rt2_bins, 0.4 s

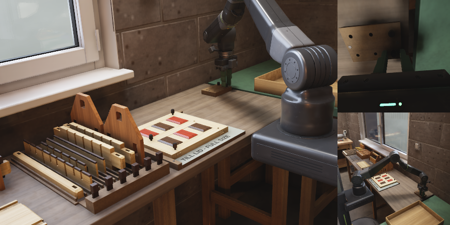R 628 -372 836, 0 0 -100, 0 -100 0, 26. Base. Camera -434 1043 1359, 67 -66 -35, -71 -70 -6

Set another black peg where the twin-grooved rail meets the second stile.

0 128 128 128 128 128 128 254 128 128 128
